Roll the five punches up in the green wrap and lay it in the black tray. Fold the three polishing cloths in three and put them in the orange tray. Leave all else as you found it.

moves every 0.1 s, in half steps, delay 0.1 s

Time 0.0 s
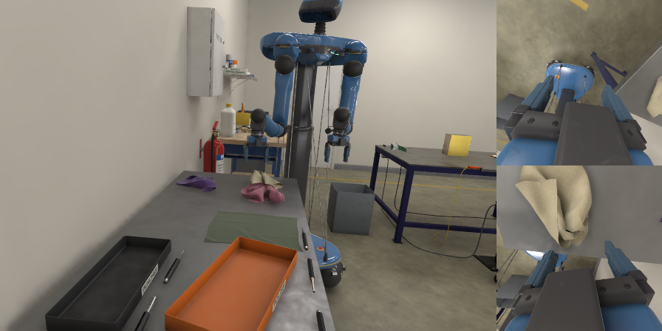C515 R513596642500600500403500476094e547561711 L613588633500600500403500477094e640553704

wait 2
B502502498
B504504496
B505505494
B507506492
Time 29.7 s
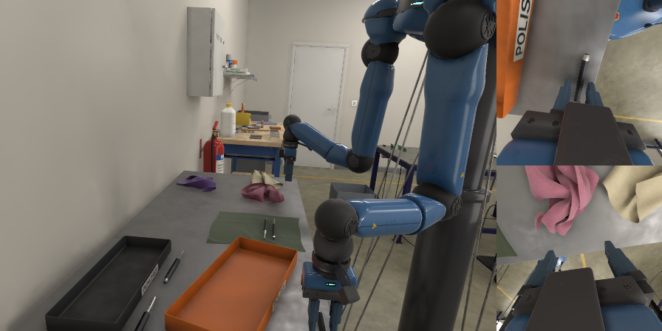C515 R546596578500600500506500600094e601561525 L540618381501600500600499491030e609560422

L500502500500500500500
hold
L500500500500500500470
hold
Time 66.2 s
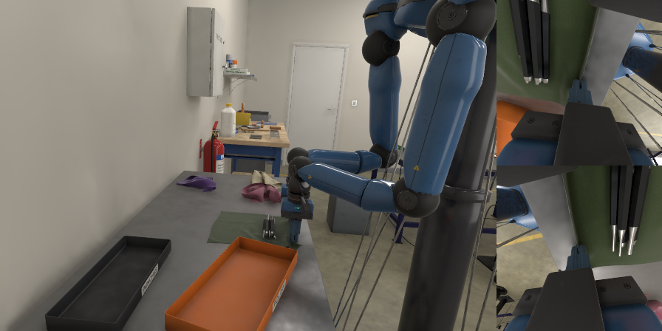C515 R543617511501600500400501509002e621556525 L540617476500600500600500492002e594557419

R484472502500500494500 L487472502499500496500
R487476502500500494500 L486476500500500494500
R484480502500500494500 L483480500500500494500
R482484502500500494500 L483482500498500493500
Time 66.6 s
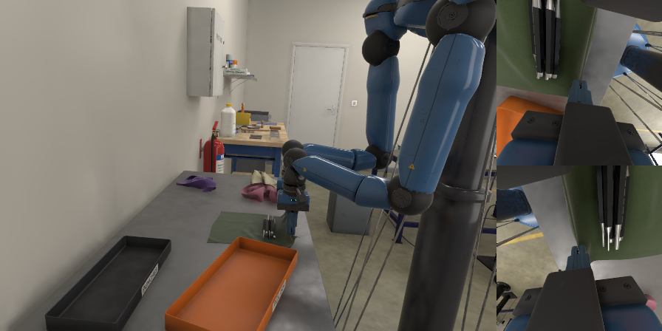C515 R540612512504600499400504509002e617557525 L537612477503600500600497492002e592557421

R482486502500500492500 L483486500498500493500
R482488502500500492500 L480488500498500493500
R479490502501500493500 L480490500498500493500
R479492502500500494500 L479492502498500493500
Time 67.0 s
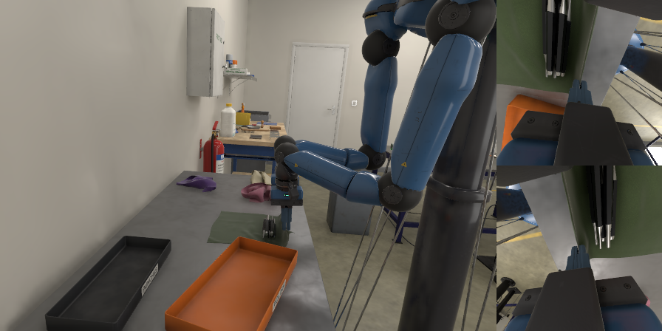C515 R536609512509600499401509509002e610557523 L533609477508600499599492492002e587556424

R479492502498500493500 L479494502498500493500
R477494503500498492500 L477494503500500492500
R476496502500498492500 L476496502500500492500
R476498502500500492500 L476496502498500493500
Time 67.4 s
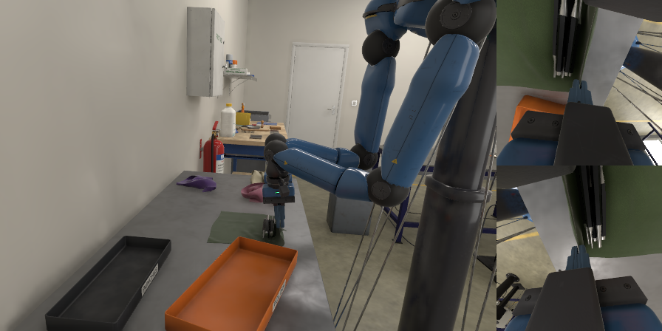C515 R531607512514599498401514508002e602557522 L528607477514599499599486492002e582555428

R479500502500500492500 L477498500498500493500
R479502502500500492500 L480502500500500492500
R479504502500500492500 L480504500500500492500
R479506502500500492500 L479506502500500492500
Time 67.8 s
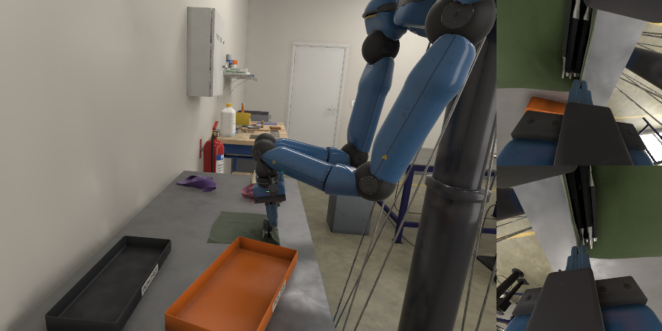C515 R526607513521598498403521508002e593557521 L523607478520598498598480492002e576553431

R482508502500500492500 L479508502498500490500
R482510502498500490500 L482510502498500490500
R482512502498500487500 L483514500500500489500
R482516502500500486500 L483516500500500486500
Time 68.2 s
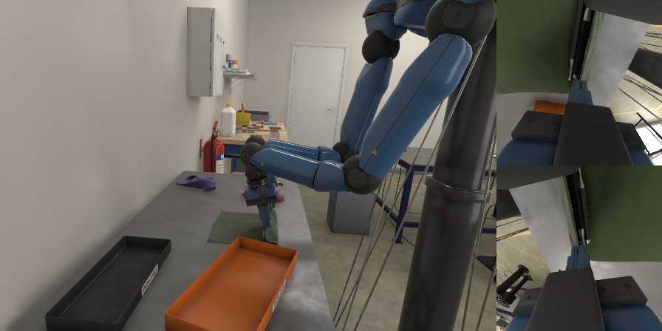C515 R521609513529596497405529508002e583555521 L518609478528596497596472492002e567550435

R484516502500500486500 L484516502500500486500
R490514502500500489500 L487514502500500489500
R494508500
L499500499499500499500
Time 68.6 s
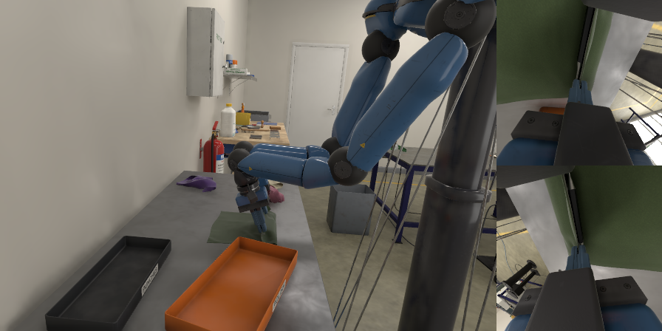C515 R518612513537593497408538508002e576553521 L515613479537593497593463492002e561546438

R503498500500500500500
hold
hold
hold
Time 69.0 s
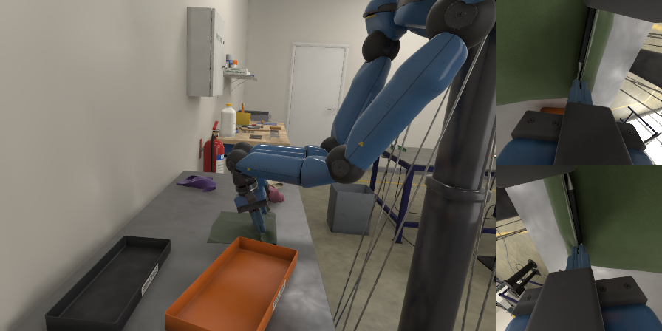C515 R518613513538593497408538508002e576553521 L515613479537593497592463492002e560546439

L500502500
hold
L501500499
hold
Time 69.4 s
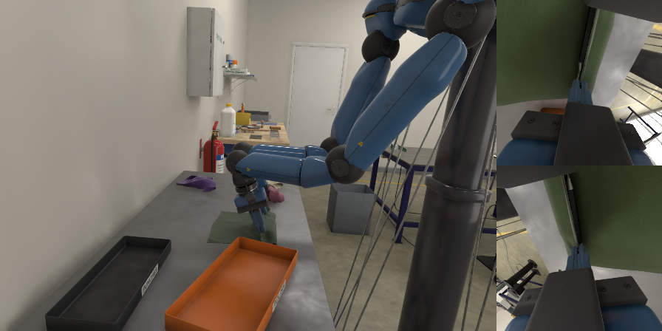C515 R518613513538593497408538508002e576553521 L515613479537593497592463492002e560546439

hold
hold
R500500500500500500516 L500500500500500500516
hold
hold
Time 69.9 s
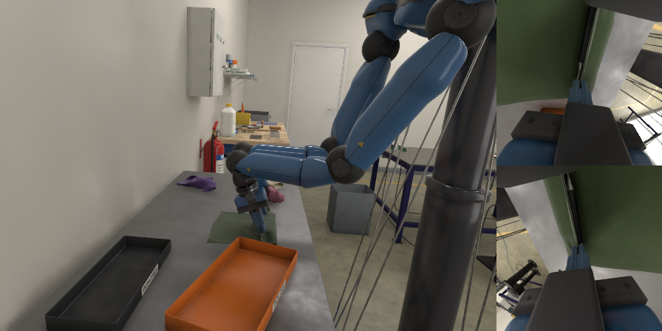C515 R518613513537593496408538508002e576553521 L515613478537593497592463492002e560546438

hold
hold
hold
hold
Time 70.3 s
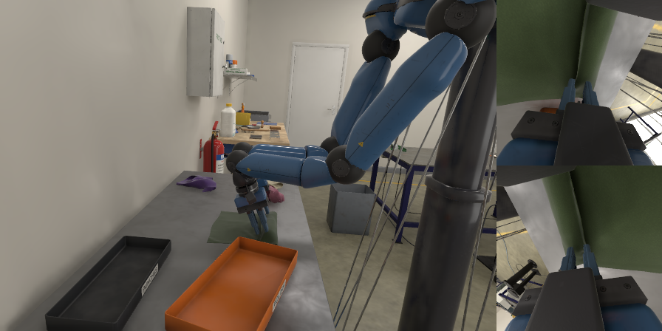C515 R518613513538593497408538508018e576553521 L515613478537593497592463492018e560546438

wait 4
R497500500 L497500500
R493502502 L492500500
R487502502 L489502500
R484502502 L484502502
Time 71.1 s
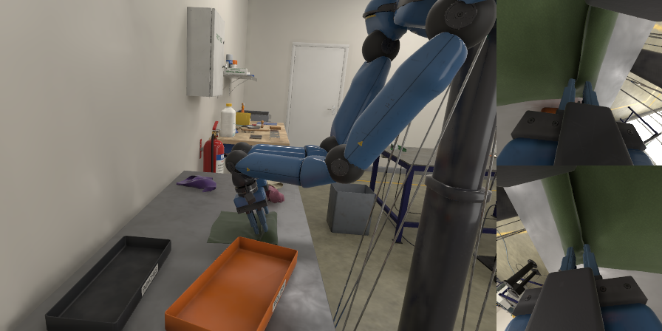C515 R517613514538593497408538508018e574552521 L514613478537593497592463492018e559545439

R482504502 L482504502
R482508502 L482506502
R484508502 L486508500
R486506500 L487506502
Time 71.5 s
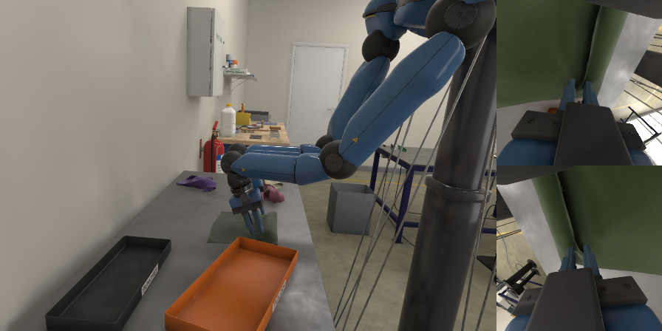C515 R514614514538593497408538508018e571551521 L511614479537593497592462492018e556543440

L494504500
L497500500
R500500500
hold
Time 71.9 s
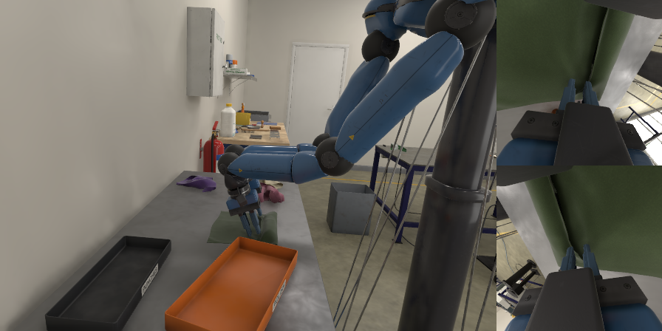C515 R512615514538593497408538508018e569550521 L509615479537593497592463492018e554542441

R500498500 L500498500500500500522
R500490500501500501500 L500492500
R501480501501500504500 L501482501500500503500
R503472500502500507500 L504474501
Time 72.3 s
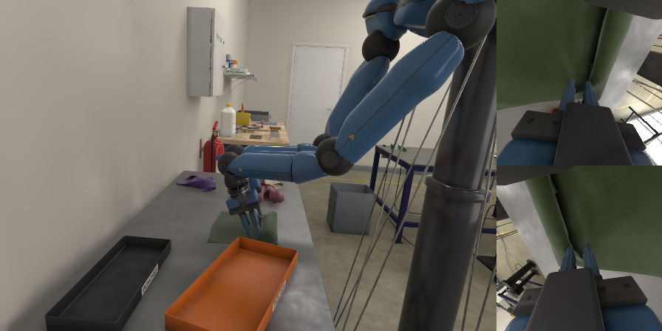C515 R512614514537593497408537508018e569550521 L509614479537593497592463492018e554542441

R504468499500500508528 L504472501501500504540
R504472499499500510500 L507480504504498507540
R507478498496502513500 L510490507507498510500
R513484496493502516500 L517496511514496511500
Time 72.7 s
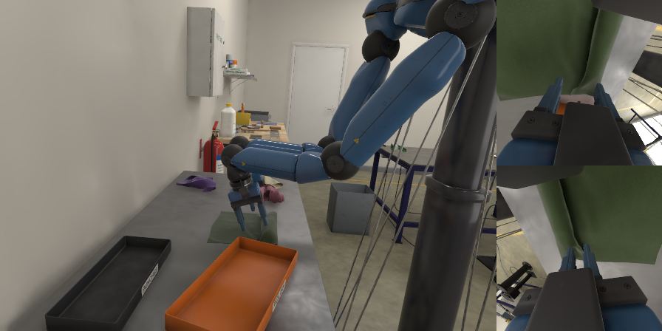C515 R512608514531595497405531508018e574552521 L510609480533594499594467492069e558545439

R517486494490502519500 L522496515522494515500
R520486491486504520500 L524496518524494515500
R521488490485504522500 L527496521524496515500
R521492493483502523500 L526496519520496517500
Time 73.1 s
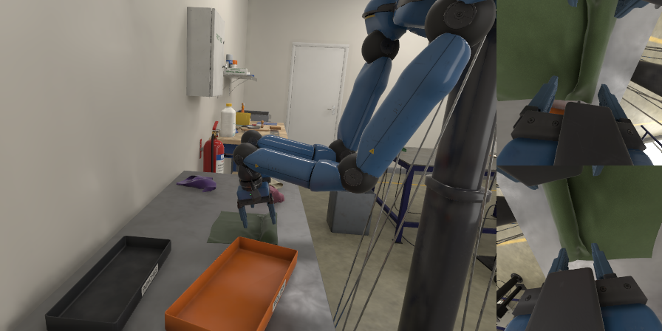C515 R516604512515598488402516508046e588556522 L515608483522596515597479492080e571552431

R521494493485500524500 L523498517514496517500
R518496493486500526500 L519506515509498517500
R518498493488500527500 L516514515505500515500
R517498494488500527500 L513518515503500514500
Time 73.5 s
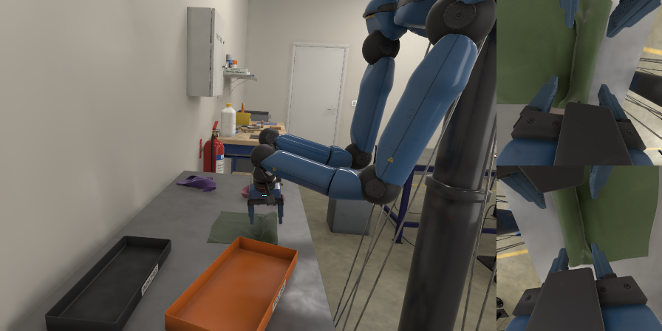C515 R520603511496597477400498508046e604557523 L519609487509596525599493492080e581555427

R515498495488500527500 L509520514502500513500
R514498494489498526500 L504522510
R511498494491498524500 L502524507
R510498496491498521500 L500522506
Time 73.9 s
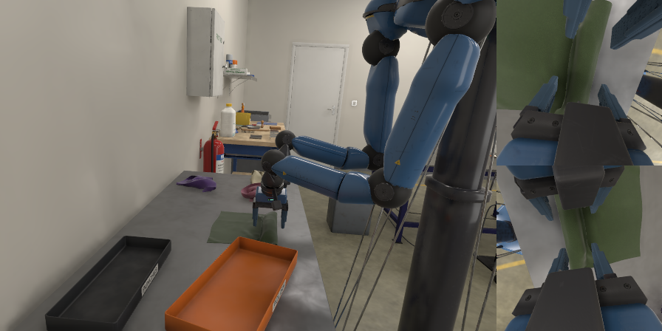C515 R524603509477592469403479508046e618556521 L521613490502597526600500492080e583555426

R508500497490498519500 L501520504
R506500497493498516500 L501516504
R504500499496498510500 L500512503
R504500499497498506500
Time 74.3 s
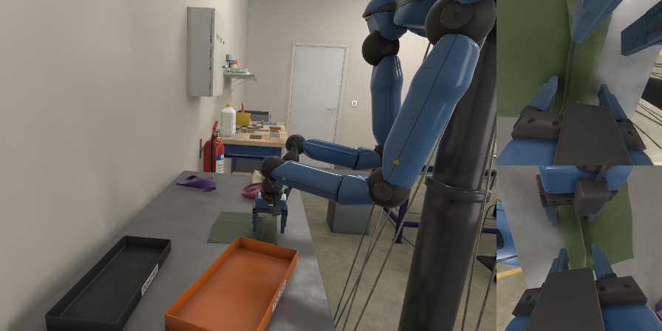C515 R525603509467587464406468508046e624555520 L521617490503597526600499492080e583555426

hold
L500500500
hold
L500500500500500500494
hold
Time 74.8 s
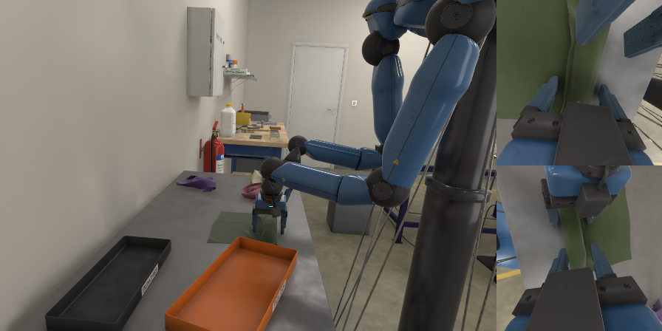C515 R526603509465586463407465508046e625555520 L521618491502597526600500492080e583555427

hold
hold
hold
hold
L500500500500500500494
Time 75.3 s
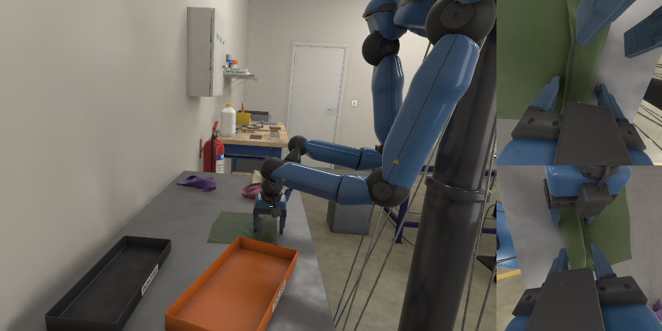C515 R526603509465586463407465508046e625555520 L521618491502597526600500492074e583555427

hold
L500498500500500500493
hold
hold
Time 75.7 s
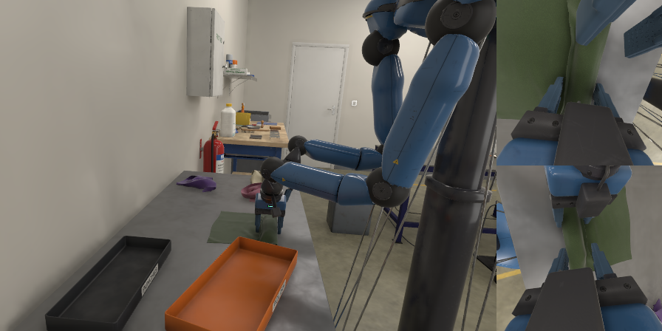C515 R526603509465586463407465508046e625555520 L521618491502597526600500492061e582555427

L500500500500500500494
hold
L500500500500500500494
hold
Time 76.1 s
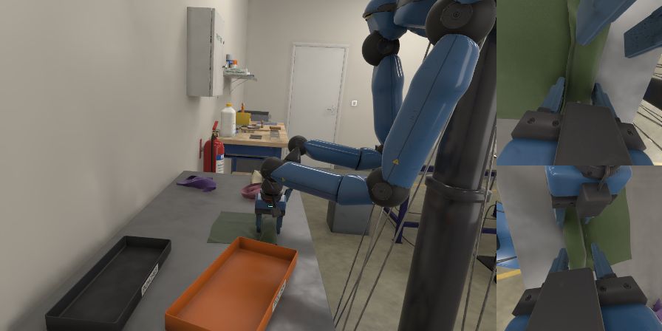C515 R526603509465586463407465508046e625555520 L521618491503597526600500492049e582555427

hold
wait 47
L500500500500500500493
hold
hold
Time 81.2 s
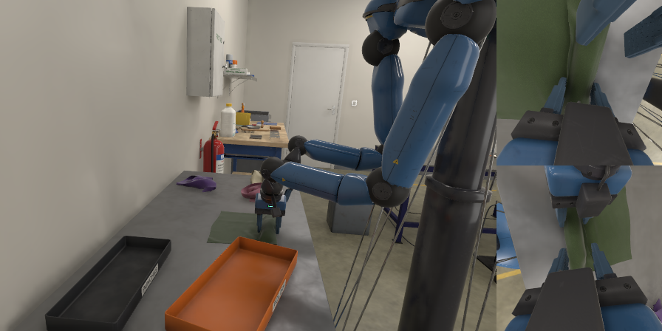C515 R526603509465586463407465508046e625555520 L521618491503597526600499492043e582555427

hold
L500500500500500500493
hold
L501502499
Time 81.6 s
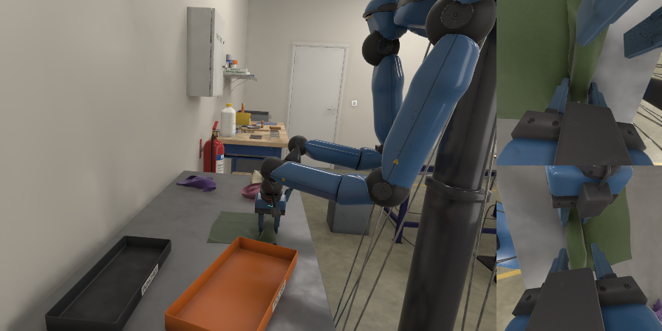C515 R526603509465586463407465508046e625555520 L521618491503597526600499492039e582555427

L501502499499500501493
hold
hold
hold
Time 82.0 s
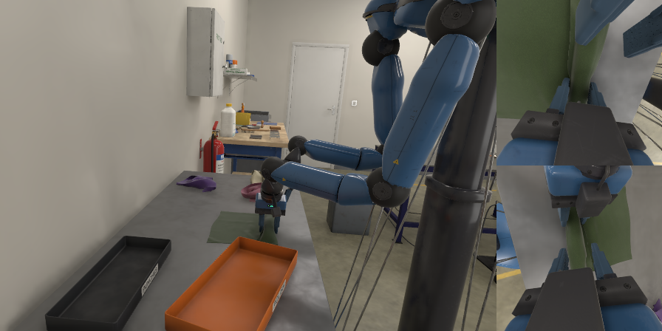C515 R526603509465586463407465508046e625555520 L521618491502597526600500492037e583555427

hold
L500502500
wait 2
R499498501497498506500 L500498500500500497500
R500494503495498511500 L500496500500500492500
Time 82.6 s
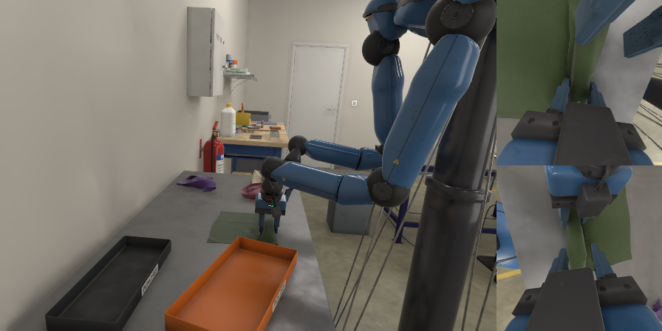C515 R525603509464585462407464507046e626555519 L521618491503597525600499492037e582555427

R503492506493496519500 L499490501500500486500
R503488508491494524500 L497486500500500480500
R503488508492496526500 L496482501500500477500
R501492504495496526500 L494482500498500476500
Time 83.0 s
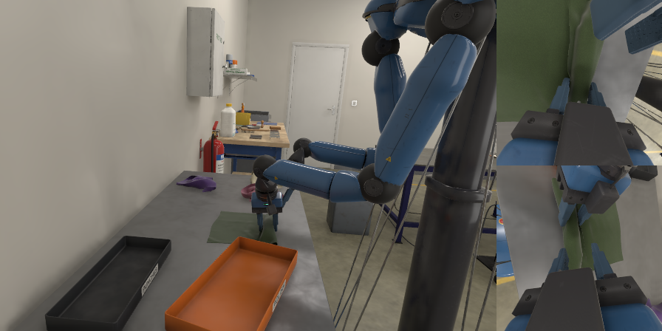C515 R526600510452576455414450507046e631553515 L521616491517595525599485492037e576553430

R500498500498498523500 L496482499498500476500
R499500499502500521500 L494484500498500476500
R499502496502500521500 L493486502498500473500
R499506496502500521500 L493486502498500470500
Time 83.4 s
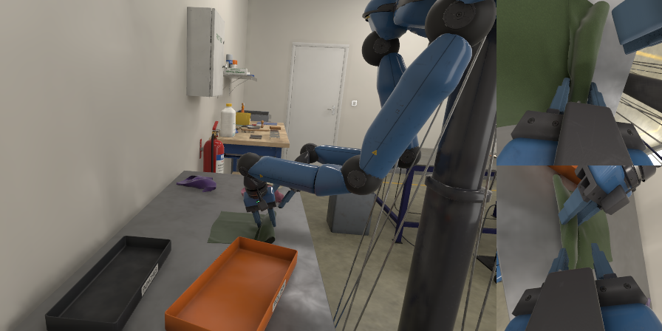C515 R526600510442568455422438506046e635552513 L520613491532592523595469492037e569551434

R500508494502500521500 L493486499497500469504
R498508493500500520500 L493488499497500472504
R498508493500500517500 L494494500498500476500
L497498500500502486500
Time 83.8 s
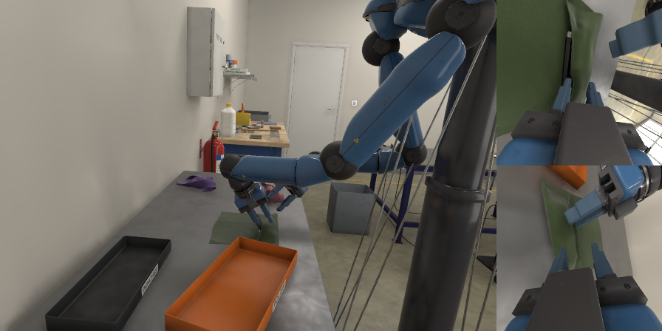C515 R525602509433559455432426505046e639550512 L518611491552583522585449493032e556544439

R499500499500500503500 L500498500500500494504
L501500499500500500504
L501500499499500501504
L500500500500500500504
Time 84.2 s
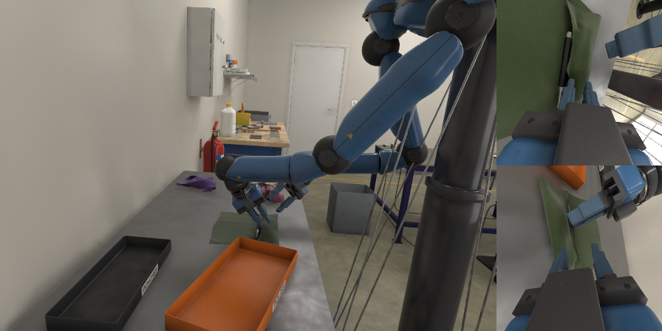C515 R525602508431557455434425505046e640549511 L518611491555581522583445493017e552541441

L500500500500500500504
L500500500500500500504
L500500500500500500504
L500500500500500500504
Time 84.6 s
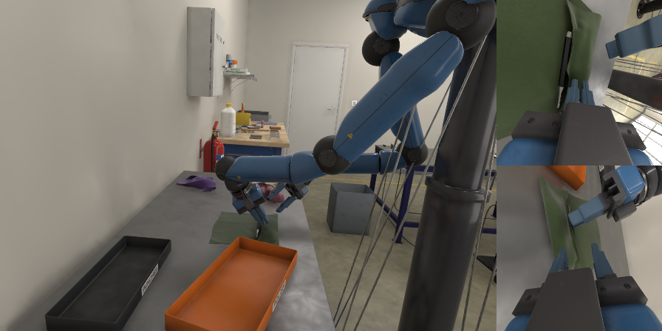C515 R525602508431557455434425505046e640549511 L518611491555581521583445493005e552541441

R501498501501500499480 L500496500499500501540
R501498504501502493500 L500492497499500507540
R503496508503504486500 L501486496497502514540
R502494516507508479500 L501478493496504521540
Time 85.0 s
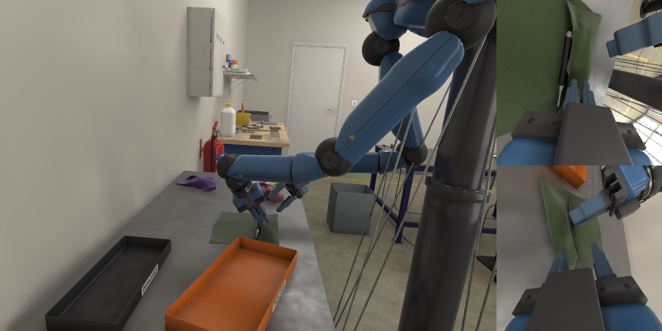C515 R525602509433560456432427506046e639550512 L518610490552583521585448493017e554542440

R503492520509510473500 L503476491495504526540
R505492521509510470500 L503480491495504528540
R502494524511510469500 L503486494492504528540
R492496526511508471500 L504494501489504526531
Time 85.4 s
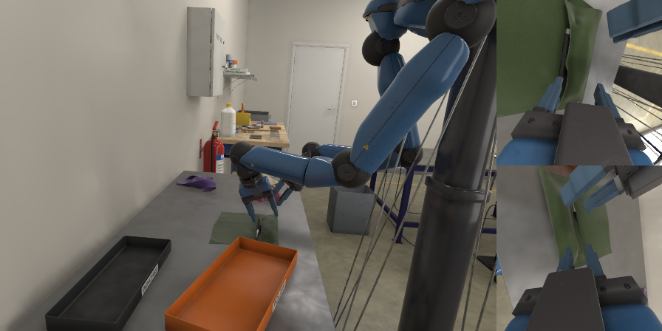C515 R526601513444575465419442507026e637551514 L518605489535592516594466492070e563548437

R484498526511508471500 L506502508486504526500
R471498527512506473500 L509506514484504526500
R462498528512506473500 L510506518483502523500
R459498525512506476500 L507506518488502521500
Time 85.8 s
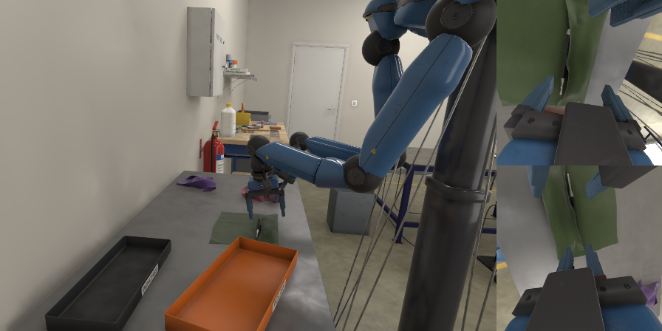C515 R520600520461589476408462508026e621556519 L520605491514599503599486492094e572551437

R459500519512504476500 L507506515492502517500
R459502516512504479500 L504508513496502513500
R458504515512504479500 L502512510500500508500
R458506512511502480500 L503516508502500507500
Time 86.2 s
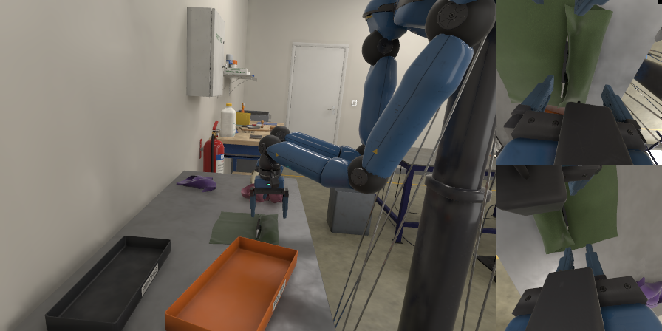C515 R512601524475595485403476508026e608557522 L521607494504600499600496491094e574551438

R456506511511502483500 L502520507500500506500
R461508509510502484500 L502520507501500504500
R463508506508502486500 L501518504500500503500
R468508505508500489500 L501518501
